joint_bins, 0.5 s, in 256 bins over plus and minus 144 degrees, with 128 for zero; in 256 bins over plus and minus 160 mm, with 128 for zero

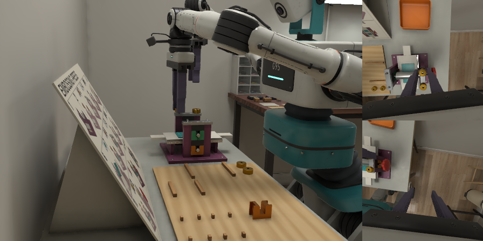R joints 153 70 -119 118 -57 108 -132, 314 -326 991, 0 0 -100, 1 -100 0, 60. L joints 109 -5 -87 74 -72 96 -93, 409 -95 927, 0 -1 -100, 12 -99 1, 31. Torso joints 218. Base. Camera 602 976 1122, -18 -96 -21, -98 18 2

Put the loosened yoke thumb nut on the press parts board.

128 128 128 128 128 128 128 119 129 128 126 128 130 127 136 0 129 128 128 128
